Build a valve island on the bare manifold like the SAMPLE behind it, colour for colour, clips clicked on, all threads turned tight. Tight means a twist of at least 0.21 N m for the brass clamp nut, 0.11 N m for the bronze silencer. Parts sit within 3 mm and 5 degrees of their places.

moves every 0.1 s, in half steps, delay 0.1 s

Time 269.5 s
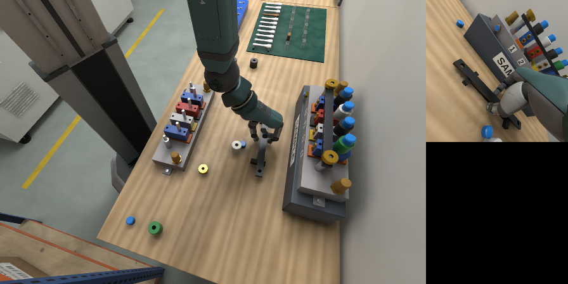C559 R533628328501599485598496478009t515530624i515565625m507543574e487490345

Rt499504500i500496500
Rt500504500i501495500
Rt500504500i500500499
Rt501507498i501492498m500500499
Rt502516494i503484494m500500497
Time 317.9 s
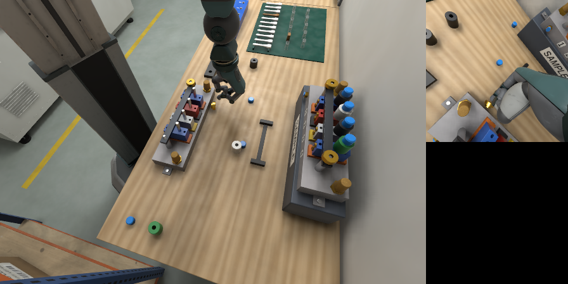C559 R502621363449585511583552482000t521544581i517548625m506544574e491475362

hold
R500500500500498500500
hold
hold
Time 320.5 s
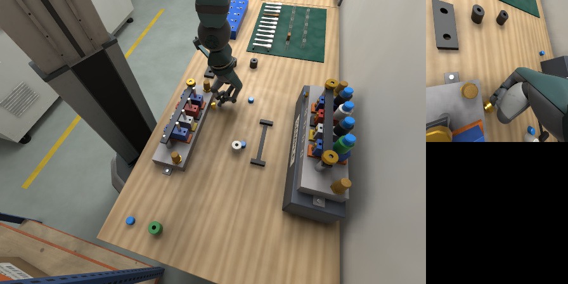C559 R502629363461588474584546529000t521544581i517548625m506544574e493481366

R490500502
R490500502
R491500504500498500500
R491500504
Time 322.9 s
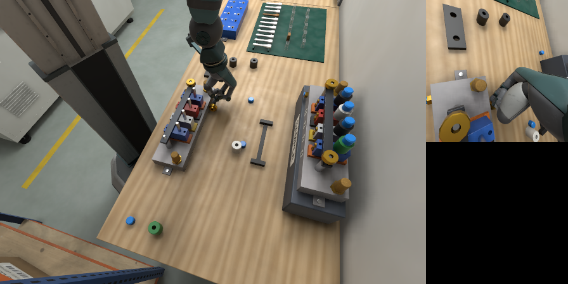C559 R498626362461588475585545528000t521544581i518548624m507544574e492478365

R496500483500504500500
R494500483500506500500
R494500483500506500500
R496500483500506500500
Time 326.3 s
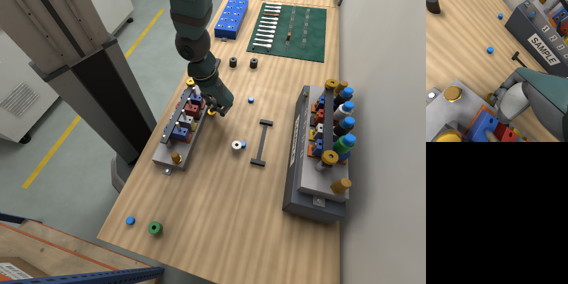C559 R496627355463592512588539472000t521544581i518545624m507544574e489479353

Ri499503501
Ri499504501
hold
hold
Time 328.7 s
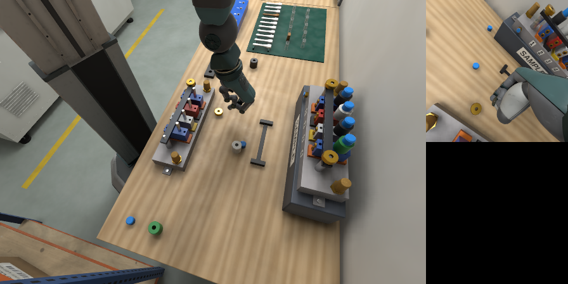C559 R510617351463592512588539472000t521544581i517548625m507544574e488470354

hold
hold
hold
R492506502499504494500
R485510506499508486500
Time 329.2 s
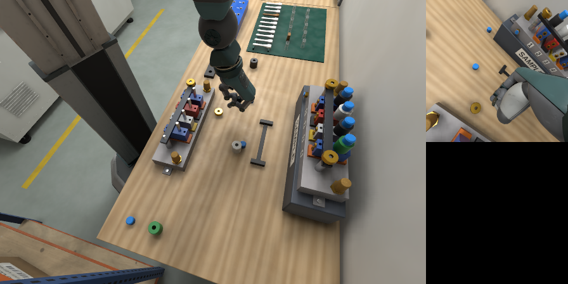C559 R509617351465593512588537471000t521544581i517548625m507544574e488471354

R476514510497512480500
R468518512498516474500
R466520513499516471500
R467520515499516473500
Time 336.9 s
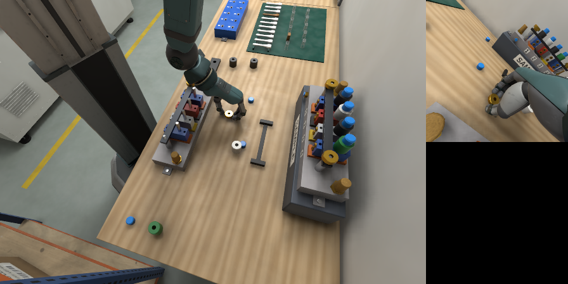C559 R509630354500600500596500472025t516526625i521566626m505566626e491489355

Rt500505500i501494500m500495500
Rt500502499i500498499m500499499
Rt500508498i500495498m500498499
Rt501514496i499492497m500497498
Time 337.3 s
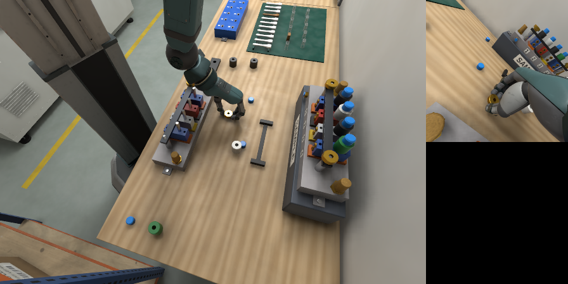C559 R509630354500600500596500472022t515526625i521563626m504564625e491489355

Rt501517495i499490497m500495498
hold
Ri500489497m500494498
hold
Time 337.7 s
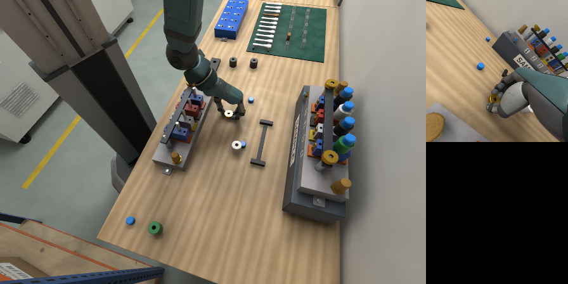C559 R509630354500600500596500472020t515528624i521563626m504563625e491489355

hold
R498482499
R490464494500502500500
R472448480500508500500
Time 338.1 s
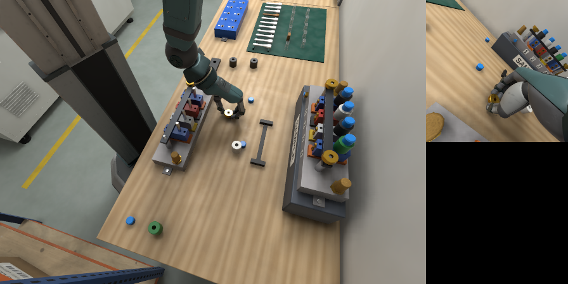C559 R508625353500600500596500471020t515528624i522563626m504563625e490486355

R452440467500514500500
R440432457500518500500
R437430454500520500500
R434430453500520500500
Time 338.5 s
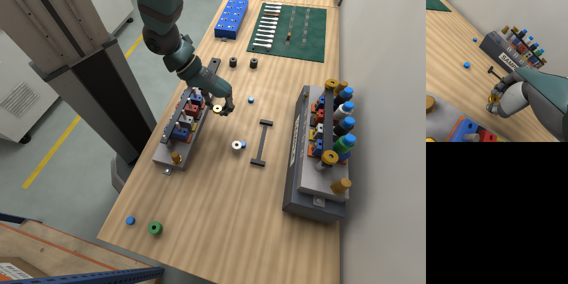C559 R497612346500600500592500461020t515528624i522563626m504563625e486473346

R434432453500522500500
R430440450500524500500
R424452445500526502500
R419472440500530502500
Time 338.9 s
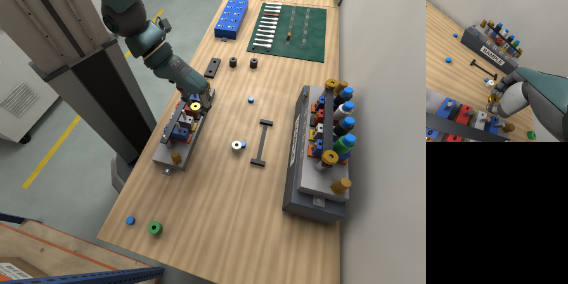C559 R483600336501600500584500445020t515528624i522563626m504563625e476462335

R415494439500532500500
R424518445498530500500
R441534455498524500500
R465538474500514500500
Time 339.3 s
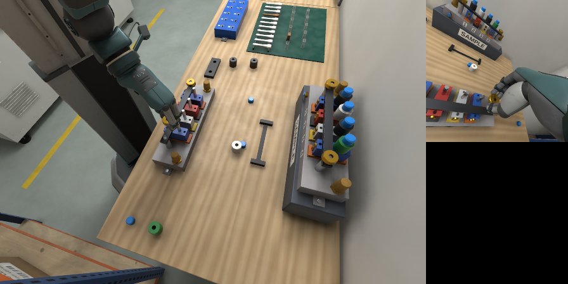C559 R468602325501600500571500429020t515528624i522563626m504563625e467466321

R483532488500506500500
R493520496
hold
R500500498500500500500
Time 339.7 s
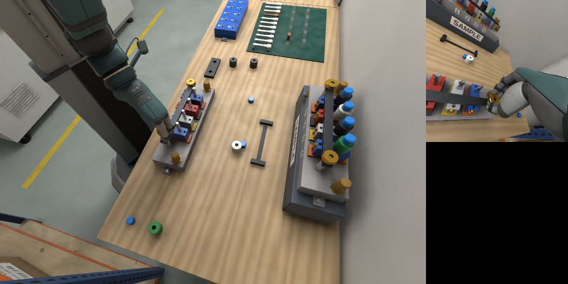C559 R466607323500600500568500427020t515528624i522563626m504563625e466472318

hold
Rt502515496i499489496
hold
hold
R500500500498498500500
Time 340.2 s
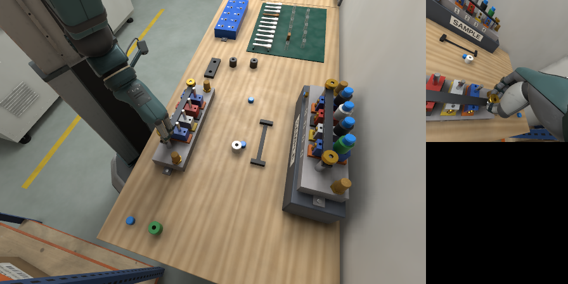C559 R466606323500600500568500427020t516528624i521563625m504563625e466472318

R500502500496496501500
R502504500496496501500
R501504498
R501504498
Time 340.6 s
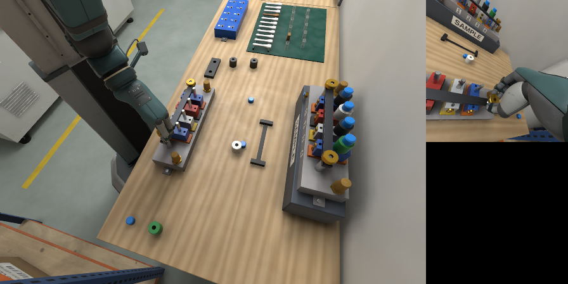C559 R466607323500600498570498429020t516528624i521563625m504563625e466473318

R500504498
R499504496
R499504496500502500500
R501504498
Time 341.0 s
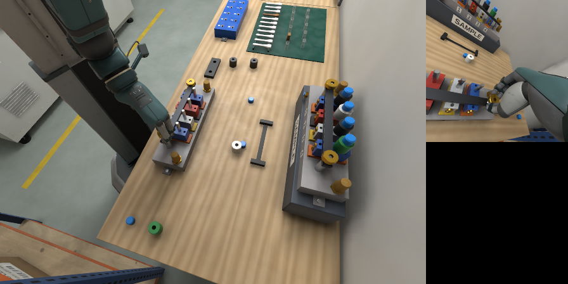C559 R466608322500600498570498428020t516528624i521563625m504563625e466474318

R501504498
hold
R499502502
R499504502
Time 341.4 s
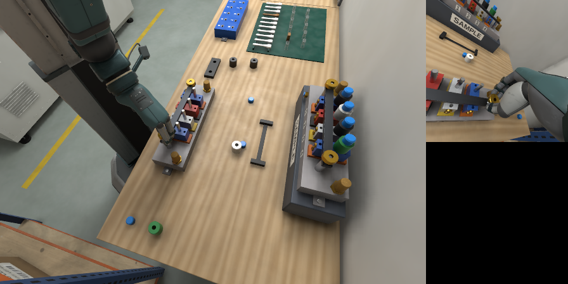C559 R466609322500600498569498428020t516528624i521563625m504563625e466474318

R499506502
R500504500
R500502500
hold
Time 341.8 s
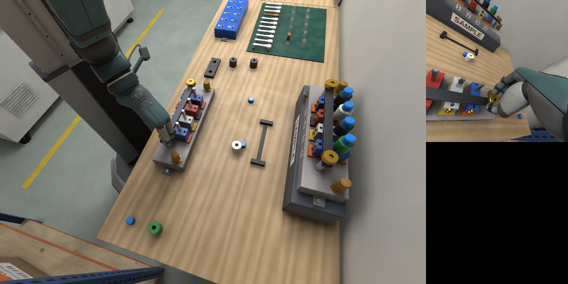C559 R466610322500600498569498428020t516528624i521563625m504563625e466475317

hold
Rt501508498i499494498m500497499
Rt500501500i500500501m500499500
Rt500498500i500502500m500502500
Rt500496500i500504500m500504500
Rt500490499i500511499m500512499
Rt500490500i500512500m500512500
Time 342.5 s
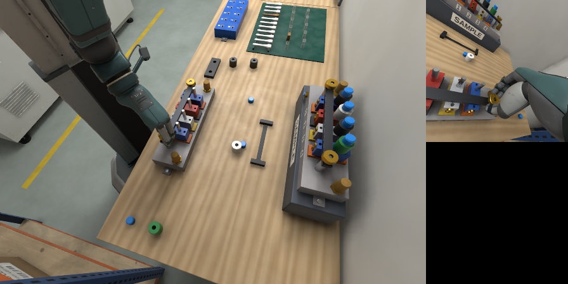C559 R466610322500600498570498428031t516523624i521569625m504568625e466475317

Rt499494500i500508500m500508500
hold
hold
Rt500501500
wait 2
R503502505500498500500
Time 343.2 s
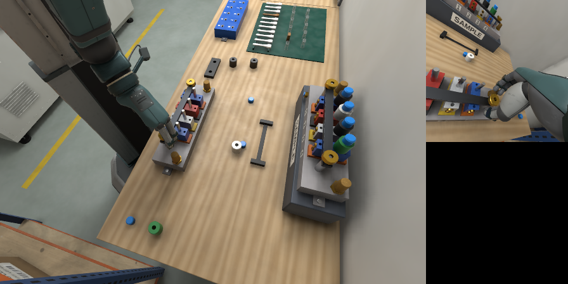C559 R466610322500600498569498428044t515518624i521577625m504576625e466475317

R507504513502496500500
R511504518502496500500
R511504520502496500500
R500502523502498500500
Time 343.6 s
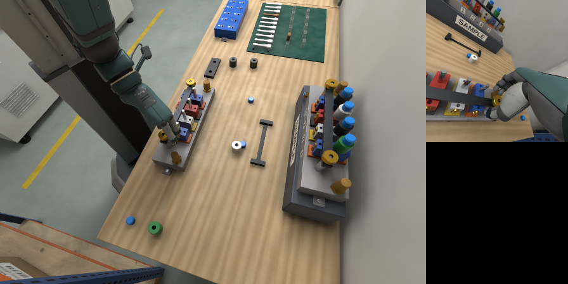C559 R468610325500600499572499430044t515518624i521577625m504576625e469476320

R478500528
R466498521500504500500
R467502500500508502500
R467504486502512501500m499490499
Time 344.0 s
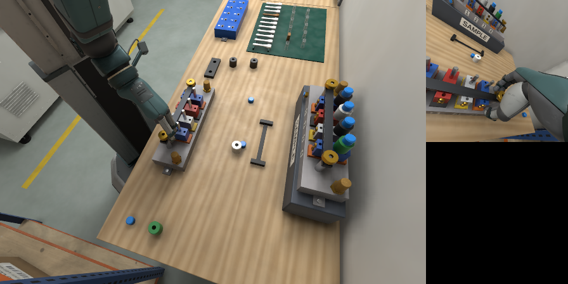C559 R464610328501600499570499429050t515518624i521577625m505588626e468479319

R464504478502516501500i500499500m499485498
R477502475m499484497
R504500468i497488499m500487497
R529498474500498500500i497486499m500497500
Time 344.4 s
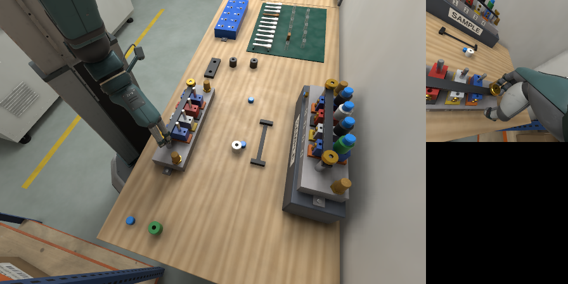C559 R463611322500600500565500424041t515518624i521577625m504571624e464478315

R538498497500492500500i498491499m500504501
R533498516500488500500i501500500
R521498528500488500500i501503500
R502498531500490500500
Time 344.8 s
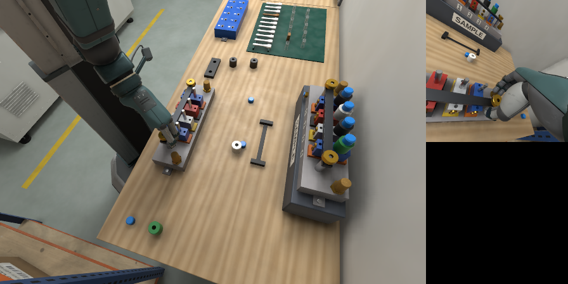C559 R468611325500600500571500429042t515518624i521574625m504575625e468476320

R477500533500496500500i500502500
R467500523500504498500m500501500
R465500501500510500500
R466502486500512500500m500490499
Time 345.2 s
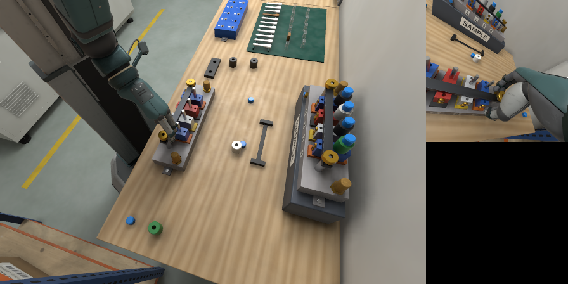C559 R464610328501600499570499429049t515518624i521576625m505588626e468479319

R464502480502514501500m500485498
R477502475502512501500i498494500m500484498
R504502468i497488500m500486498
R527500477500498500500i498487499m500495499
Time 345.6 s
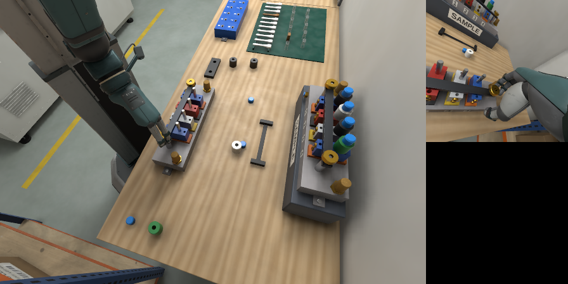C559 R462611323501600500565500424043t515518624i521580626m504572624e464478315

R536500497500490500500i499491499m500503500
R533500516500488500500i500499500m500505501
R521500526500488500500i501503501m500505501
R502498531500492500500
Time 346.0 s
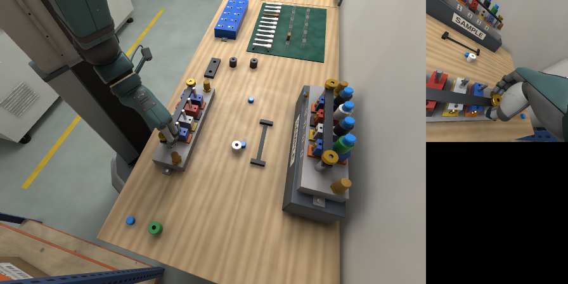C559 R468611326500600500571499430042t515518624i521575625m504576625e468476319

R478500534
R467500523500502500500
R467500500500508500500
R467502486502514501500m499490499
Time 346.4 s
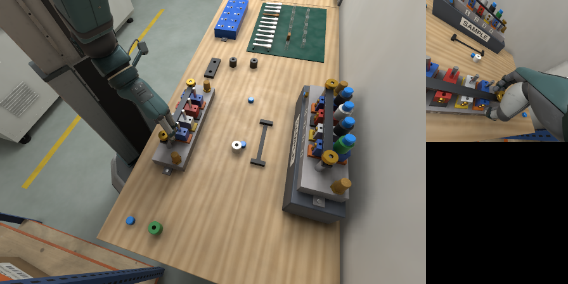C559 R464610328501600499570499429049t515518624i521576626m505588626e468479319

R464502480502516501500m499485498
R475502475502512501500i498495499m499483498
R502502468i497489499m500485497
R529500476500498500500i497486499m500495499
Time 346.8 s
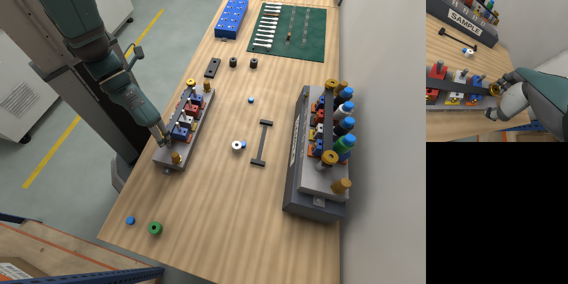C559 R462611323500600500565500424043t515518624i522581625m504571624e464477315

R538500497500490500500i498490499m500503501
R533500516500486500500i500499500m500506501
R521500526500488500500i501503500m500505501
R510500522500492500500
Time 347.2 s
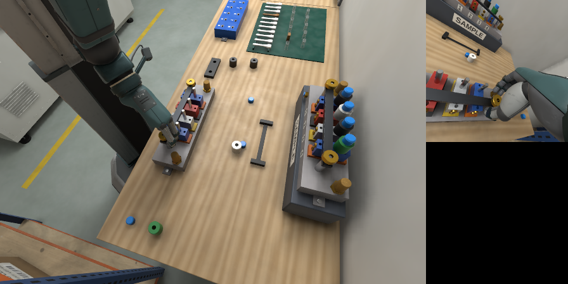C559 R468611325500600500571500429042t515518624i521574625m504575625e468476320

R503500512500496500500
hold
hold
R485498514
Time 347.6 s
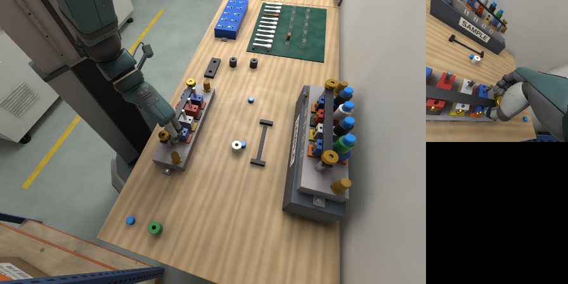C559 R468611326500600500572500431043t515518624i521576625m504576625e469476320

R469498524500502500500
R466498511500506500500
R467500492500512500500m500494499
R465502482502514500500m499488498
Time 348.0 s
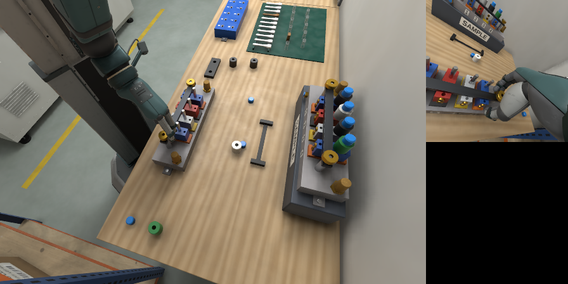C559 R463610327501600499569499427051t515518624i523580625m505587627e468478318

R468502479502514501500i499499500m499485497
R489502472i497493500m500484497
R517500469500502502500i497488500m500489498
R535500485500494500500i499488500m500500501
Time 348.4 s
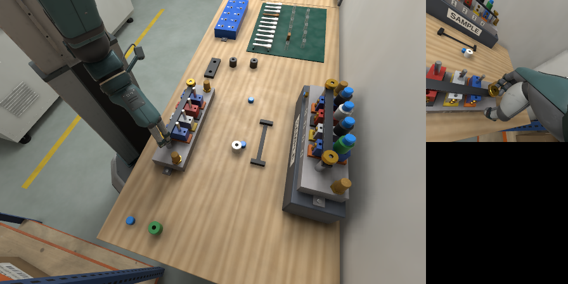C559 R463610322500600500565500424042t515518624i521578625m504571624e464477315

R537500507500488500500i500495500m500505501
R527500524500488500500i501501500m500505501
R513500528500490500500
R489500532500494500500i500503500
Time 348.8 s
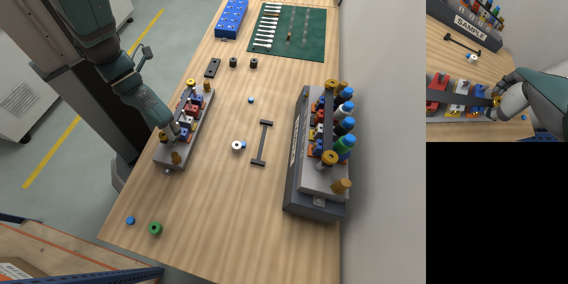C559 R468610326500600500571500430042t515518624i521575625m504575625e469476320

R470500530500500500500m500501500
R466500513500506500500
R467500492500512500500m500494499
R465502482502514501500m499488499
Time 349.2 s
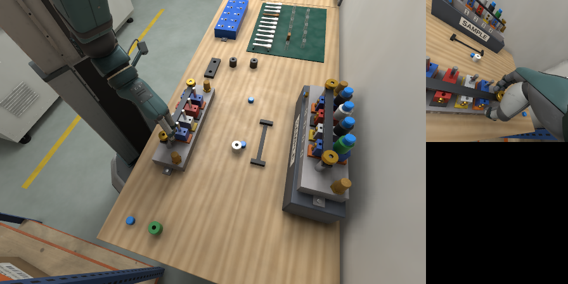C559 R464610328501600499569499428050t515518624i521578626m505588626e468479318

R467502477502514501500m499484498
R491500471i498491499m500484497
R517500469500502502500i498487499m500489497
R533500485500494500500i499488499m500500501
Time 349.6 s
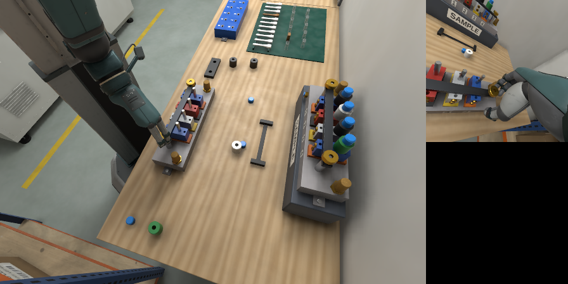C559 R463610322500600500565500424041t515518624i521577625m504571624e464477315

R537500507500488500500i500495500m500505502
R527500524500486500500i500501500
R514500530500490500500i500503500m500503500
R489500532i500503500
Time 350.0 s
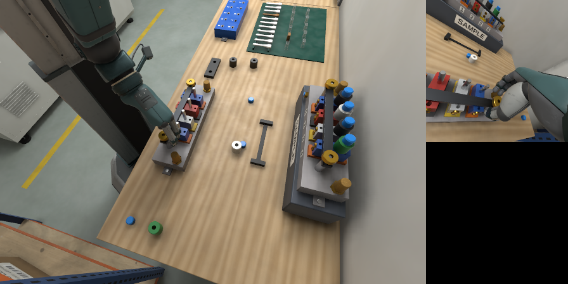C559 R468610326500600500571500430042t515518624i521574625m504575625e469476320

R470500530
R466500511500506500500
R467500492500512500500
R467502482502514500500m499488498
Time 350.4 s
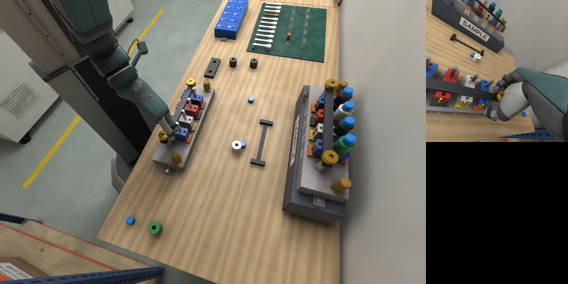C559 R464610328501600499569499428050t515518624i521577625m505588626e468479318

R467502477502514501500i500499500m499484498
R489500472i498492500m499484498
R517500469500502502500i498488500m500488498
R533500485500494500500i498488500m500499500
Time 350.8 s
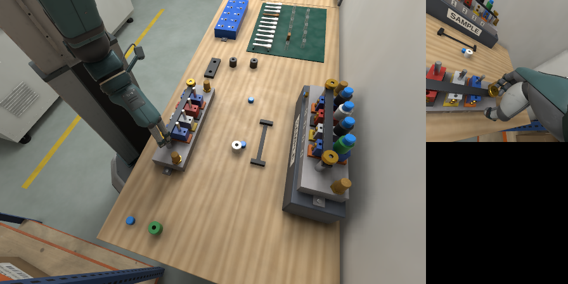C559 R464610322501600500566500425040t515518624i521576625m504570624e464477315

R537500507500488500500i499496500m500505501
R527500524500486500500i500501500
R513500528500490500500i501503500
R489500532
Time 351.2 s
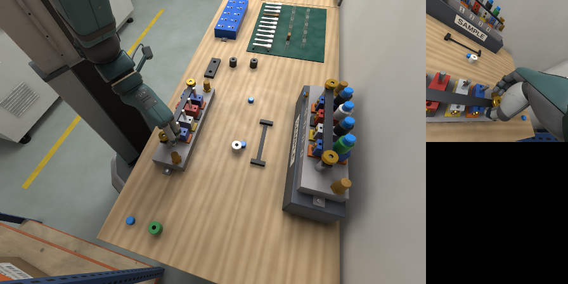C559 R468610326500600500571500430042t515518624i521575625m504575625e469476320

R470500530
R466500513500506500500
R467500492500512500500m500494499
R465502482502514501500m499488498
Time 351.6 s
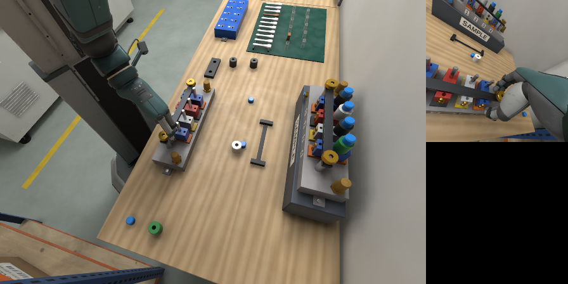C559 R463610327501600499569499427051t515518624i523580626m505587627e468479318

R467502477502514501500m499484498
R489502472i497493499m500484497
R517500469500502502500i497488499m501488497
R533500485500494500500i498488499m500499500
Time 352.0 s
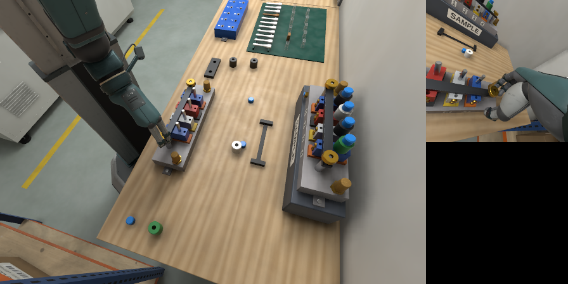C559 R463610322500600500565500424042t515518624i521578625m504571624e464477315

R537500507500488500500i499495499m500505501
R526500522500488500500i500501500
R517500527500490500500m500504501
R507500519500494500500i501503501
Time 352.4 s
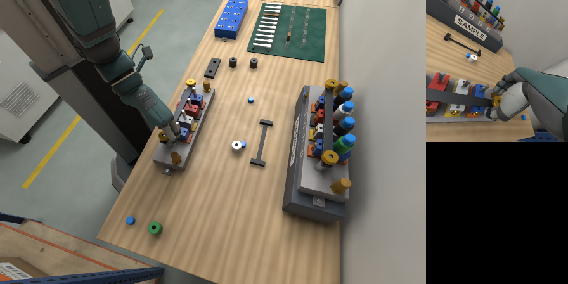C559 R469611326500600500572500430043t515518624i521575625m504576625e469476320

hold
hold
hold
R483500515
R467500525500502500500
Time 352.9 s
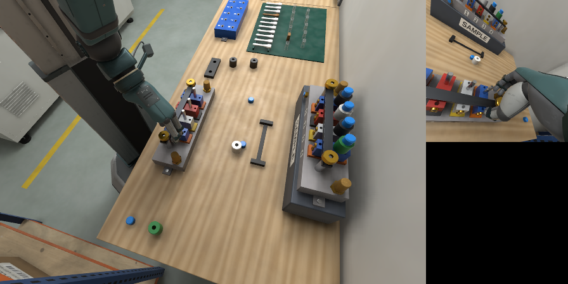C559 R468611328500600500572500431043t515518624i521576625m504576625e469477321

R464500511500506500500
R467500490500512500500m500494499
R464500480500514500500m499488498
R467502477502514501500m498484498
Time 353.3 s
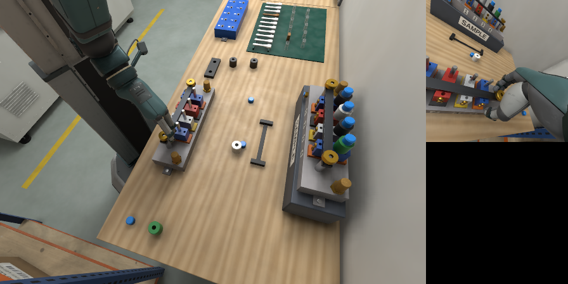C559 R463610327501600499569499427051t515518624i523580626m505587627e466479317

R489502472i497492499m499484497
R517500471500502502500i497487499m500488497
R535500485500494500500i498488499m500499500
R537500507500488500500i499495499m500505501
